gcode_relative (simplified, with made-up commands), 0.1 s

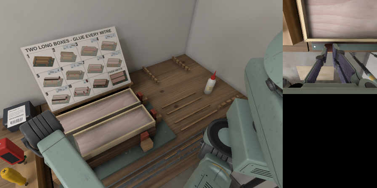R 694 167 126, 0 0 -100, -71 -71 0, 15. Base. Camera 414 300 693, 19 -67 -71, -96 -27 -1

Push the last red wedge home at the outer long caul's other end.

G91 G1 X0.0 Y0.0 Z0.0 A0.0 B0.0 C0.0 S0.1
